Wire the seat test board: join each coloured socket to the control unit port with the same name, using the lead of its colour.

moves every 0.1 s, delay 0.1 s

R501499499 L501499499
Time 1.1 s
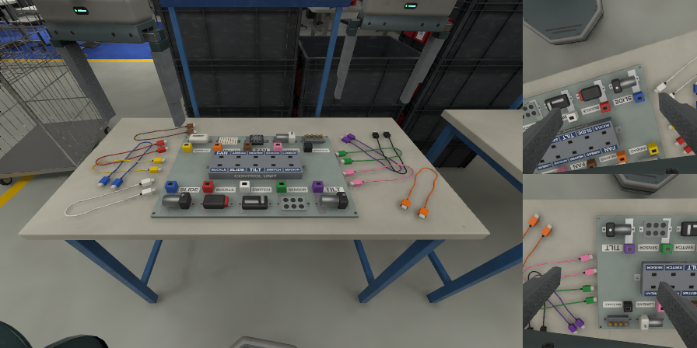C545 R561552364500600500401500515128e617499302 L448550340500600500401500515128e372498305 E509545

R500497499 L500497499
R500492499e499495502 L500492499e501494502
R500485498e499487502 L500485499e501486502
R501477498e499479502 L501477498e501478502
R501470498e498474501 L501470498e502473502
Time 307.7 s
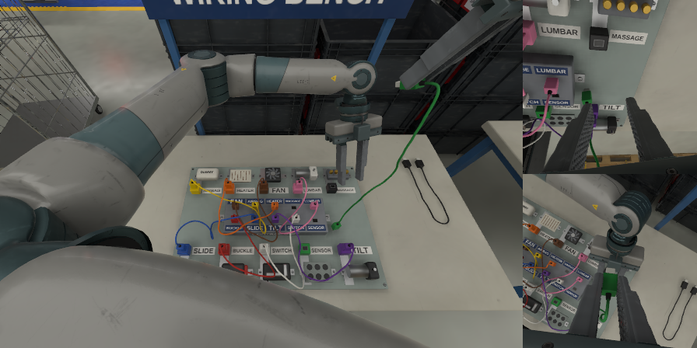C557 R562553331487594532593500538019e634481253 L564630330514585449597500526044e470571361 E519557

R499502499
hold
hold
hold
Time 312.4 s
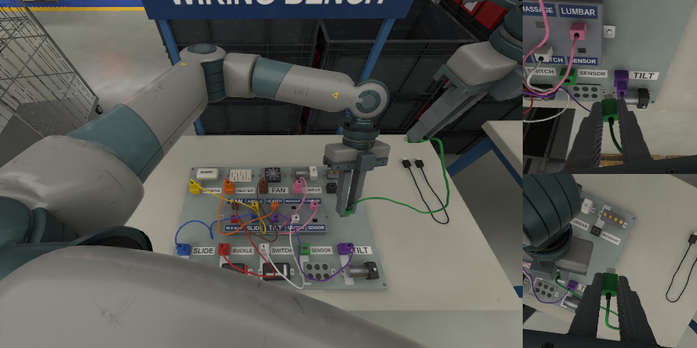C557 R580581325497600507596501527019e638491262 L552623304502586449598508517019e469566362 E519557

R486559480483507495500e489533552 L438475475500508496500
R467553481483507496500e476529560 L434486473500508496500
R451543482483507496500e462521565 L436493474500508496500
R441535484483507497500e452518566 L441497476500507497500
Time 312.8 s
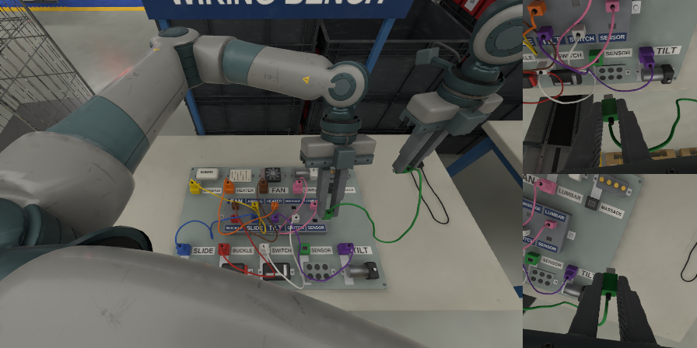C557 R579600319503599488598500520019e635500276 L535613297502586450600502508019e456561365 E519557

R436530485483507497500 L452499480500506498500
R436529485482507498500 L464500484
R438533486482507498500 L479500490499503499500
R443539487482507499500 L489500494
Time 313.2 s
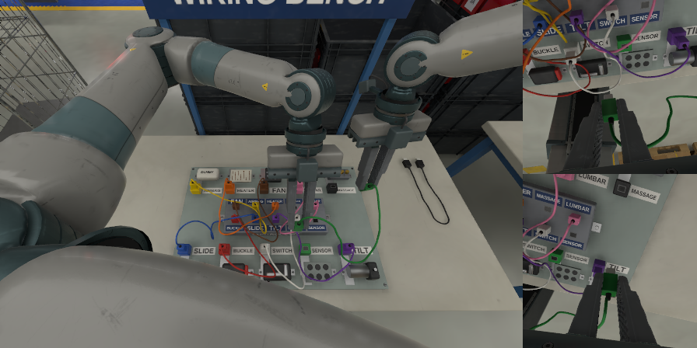C557 R561611315505595469599499512019e620505297 L520612291502587450600499502019e446562365 E519557

R452548489483507499500
R464556491483507499500
R477559492485506500500
R487556494487505500500
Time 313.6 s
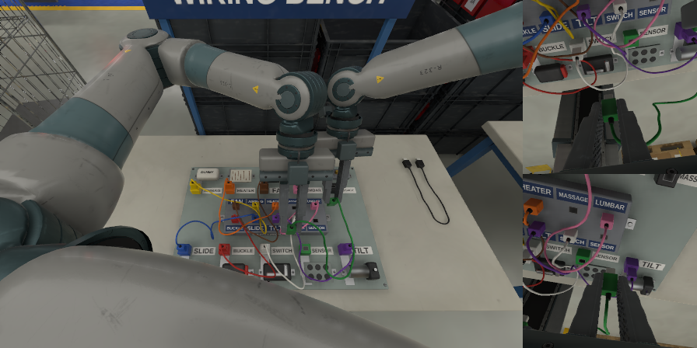C558 R545625311503587450600499505019e606521312 L517612290501586449600499500019e443562365 E519557

R494547496492504500500e487545514
R498535497e492530508
R499522498
hold
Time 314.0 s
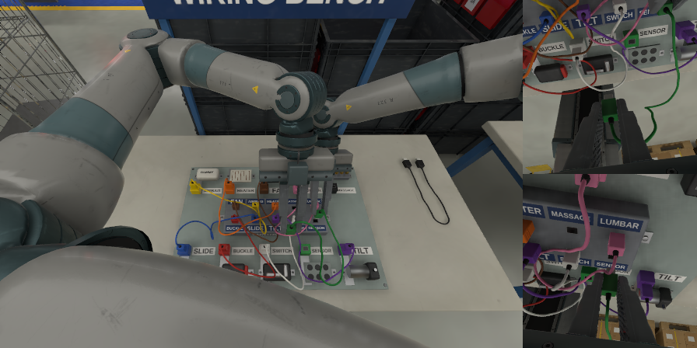C558 R541641310501580440600499500019e601537318 L517612289501586449600499500019e443562365 E519557

hold
hold
hold
hold
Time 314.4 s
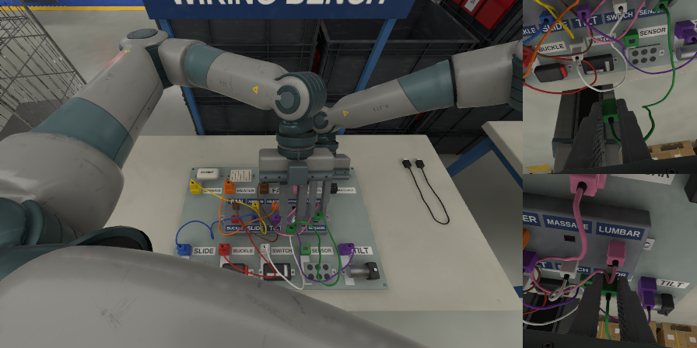C558 R541644310501580440600499500019e600539319 L517612290501586449600499500019e443562365 E519557

hold
hold
R502499498 L502500498
hold
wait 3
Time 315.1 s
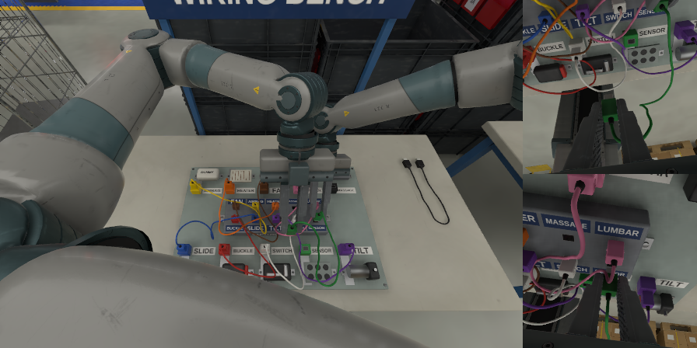C558 R542644310501580440600499500019e601538318 L517612289501586449600499500019e444562365 E519557

hold
R500503500
R500506500
R500508500
R500509499 L500499499
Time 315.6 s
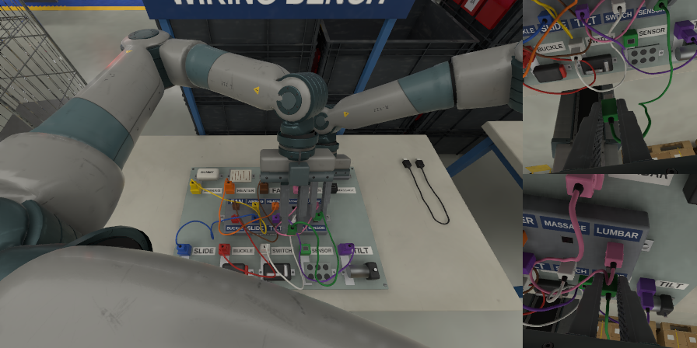C558 R542645310501580440600499500019e601539318 L517612289501586449600499500019e444562365 E519557

R500508499
R500507498
R500505499
hold
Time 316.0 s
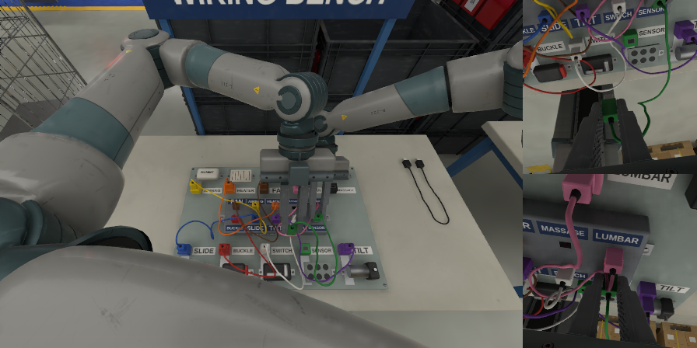C557 R542647310501580440600499500019e600541319 L517612289501586449600499500019e444562365 E519557

hold
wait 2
R500505499
R500508499
R500512499
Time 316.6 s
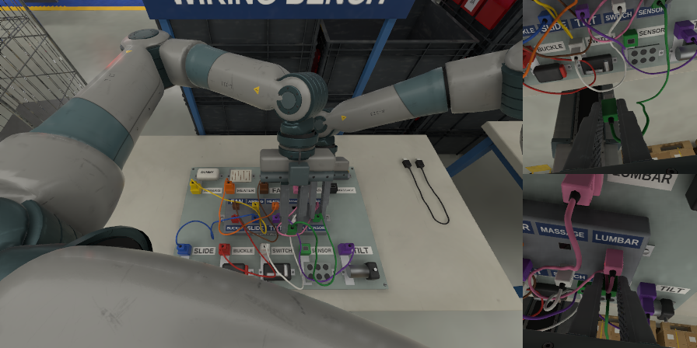C557 R542648310501580439600499500019e600542319 L517612290501586449600499500019e444562365 E519557

R500514499e502515500
R500514499e502516500
R500510499e504512499
R500504499e506511498
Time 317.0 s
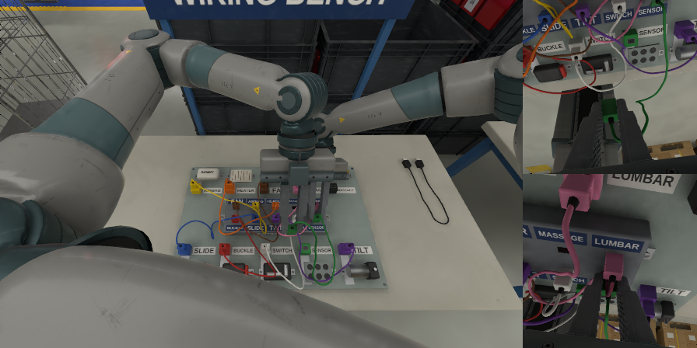C557 R542650311501579439600499500019e600544320 L517612290501586449600499500019e444563365 E519557

R500499499e507505497
R500497499e507502497
hold
hold
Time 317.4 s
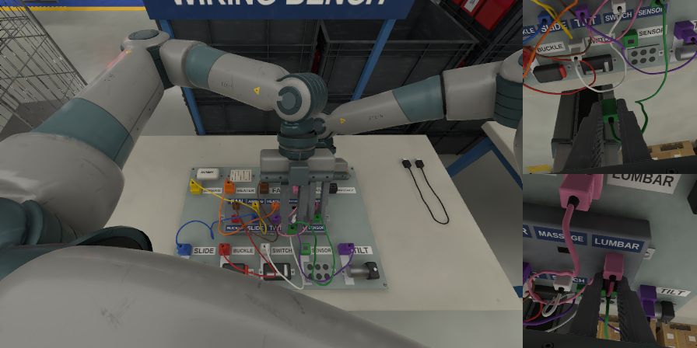C557 R542649310501579439600499500019e602546319 L517612290501586449600499500019e444563365 E519557

hold
hold
hold
R500497500500500500514
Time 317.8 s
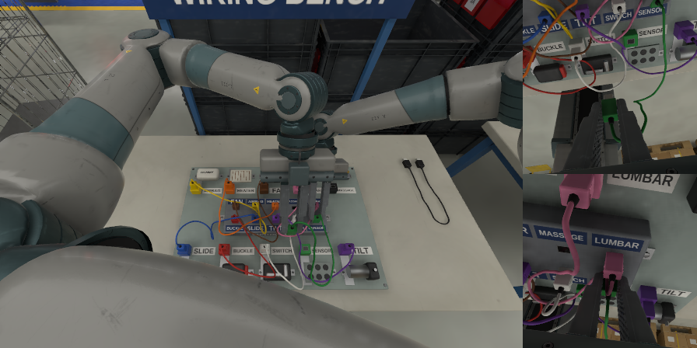C558 R542649310501580440600499500019e603546318 L517612289501586449600499500019e444562365 E519557

hold
hold
hold
R500499499
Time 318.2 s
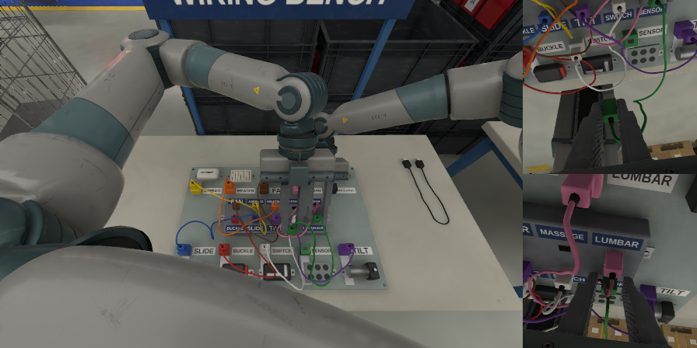C558 R542649310500580440600499500033e603545318 L517612289501586449600499500019e444562365 E519557

R500490502
R501478506
R505461511503500500503
R512449513507500500500
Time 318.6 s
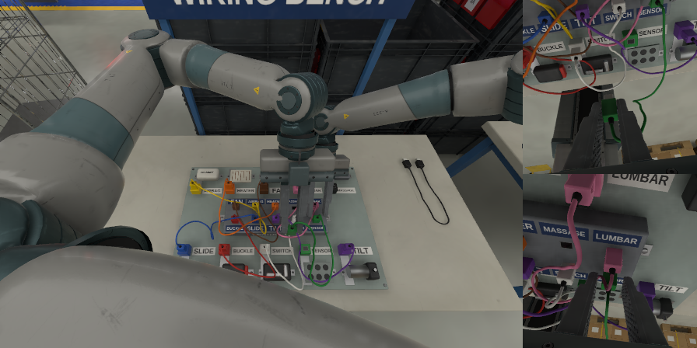C558 R542645312501580440600499500034e603544318 L517612289501586449600499500019e444562365 E519557

R525445509512500500500
R537446503516500500500
R539445500518500500500 L501499498501500500500
R534445503519500500500e537442457
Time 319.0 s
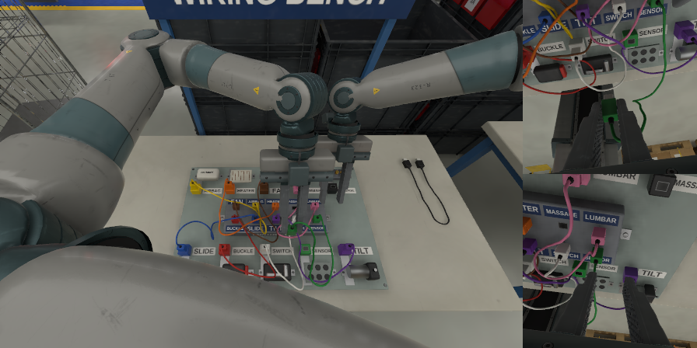C558 R550629315501587452600499499036e611529312 L517612289501586449600499500019e444563365 E519557

R524447513519500500503
R517453524519500500500
R524466533519500500500
R538479537519500500500
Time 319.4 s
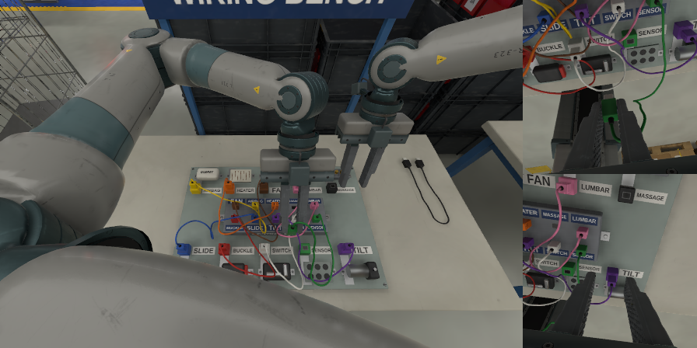C557 R558612320500596471600500499039e621511299 L517612289501586450600499500019e444562365 E519557

R552490536519500499500
R560496534519500499500e538499461 L500500499
R562499532520501500503e538503459
R563500532520500500500
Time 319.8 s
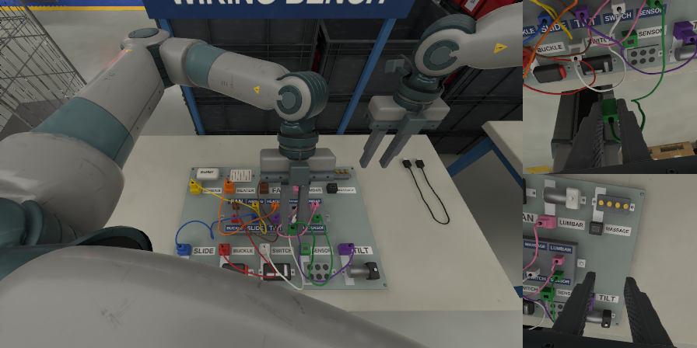C558 R573609331500600491600500499040e631507288 L517612289501586450600499500019e444562365 E519557

R563501531520500500500
R563503530520500499500e542528457 L499499499
R564504530520500499500e540534457
R564506530520501499500e536534458
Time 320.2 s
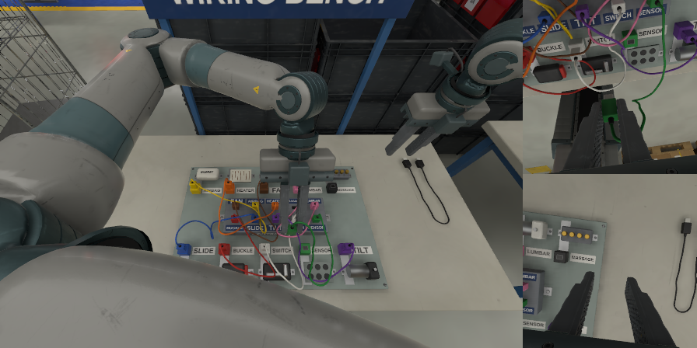C557 R593610341500599513600500499042e644511274 L517612290501586450600499500019e444562365 E519557

R564508529520501499503e531531459
R563510529520500499500e526530463
R561514528520500499500e524533464
R560518528520500499500e523543465 L500500499
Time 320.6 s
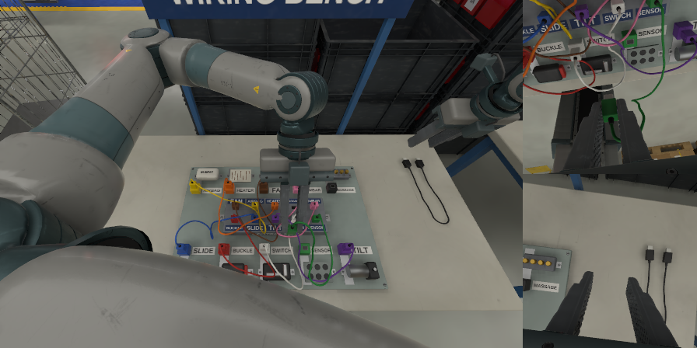C557 R613613351500594533600500498045e654521261 L517612290501586450600499500019e443562365 E519557

R558524527520501499500 L509503499
R556530526520501499500 L521509499
R551539523521500499500 L533521500
R545547520521500499500 L540534500
